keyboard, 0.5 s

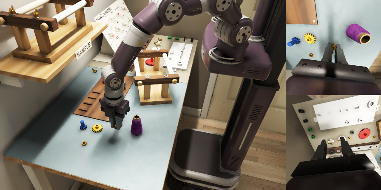R 196 500 1368, 1 100 0, -26 1 -96, 45. L -95 642 614, 0 100 0, 90 0 -43, 15. Base. Camera 700, 1 63 78, 100 -1 0

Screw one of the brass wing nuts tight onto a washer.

L> d15 r65 w73 q20 x15
